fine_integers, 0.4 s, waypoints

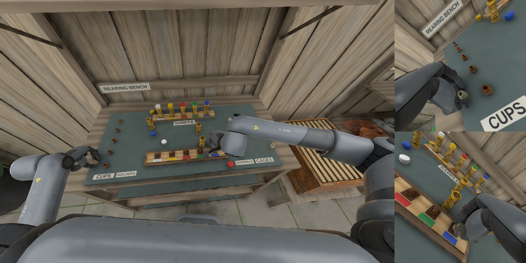R 449 -59 65, 1 0 -100, 97 24 1, 6, tips 15 35 123, 24 54 124, 6 60 124, -14 43 56. L 359 506 40, 0 -1 -100, -99 -16 0, 27, tips 17 -25 124, 25 -68 125, 6 -68 125, -13 -40 66. Base. Head 3 53. Camera 124 5 620, 60 3 -80, 5 -100 0
44928,-5862,6509,19296,24726,48,561,1472,3487,12311,2416,5443,12402,560,5954,12447,-1360,4327,5622,35866,50571,3969,23849,-20353,88,2697,1705,-2492,12386,2545,-6830,12491,560,-6849,12481,-1308,-3995,6644,0,0,0,543,9245

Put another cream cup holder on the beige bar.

44924,-6000,6353,19382,24702,-4,0,1892,5653,11466,2320,4435,11970,560,4947,11992,-1350,4331,5613,35852,50534,4047,23854,-20358,80,2452,1710,-2793,12388,2487,-6529,12492,560,-6608,12484,-1328,-3993,6655,-4,0,-4,572,9242
